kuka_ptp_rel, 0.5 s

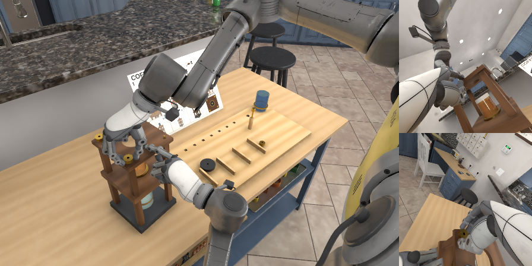R joints 95 29 -99 103 57 -39 61, 607 142 323, 0 -1 -100, 60 80 0, 20, tips 16 32 134, 26 68 136, 7 69 135, -11 43 72. L joints 18 30 -65 105 -71 -73 98, 569 90 251, 87 6 -49, -49 -4 -87, 0, tips 27 -85 102, 31 -119 131, 5 -44 70, -11 -40 63. Torso joints 865. Base. Camera 186 463 836, 42 -64 -65, -83 -56 2

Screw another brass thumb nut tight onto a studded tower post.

R: PTP_REL {A1 -0.87, A2 -5.03, A3 3.32, A4 1.84, A5 -6.92, A6 -26.23, A7 35.02}
R: GRIP(0.1)
R: SET_thumb({thumb_x 3.7, thumb_y 35.7, thumb_z -14.9})
R: SET_index({index_x -2.4, index_y -19.6, index_z -7.4})
R: SET_middle({middle_x -0.7, middle_y -17.3, middle_z -7.8})
R: SET_ring({ring_x 0.0, ring_y 0.0, ring_z -6.1})
L: PTP_REL {A1 0.04, A2 0.05, A3 0.08, A4 0.35, A5 0.18, A6 -0.05, A7 -0.34}
SET_torso({t1 -2.1})
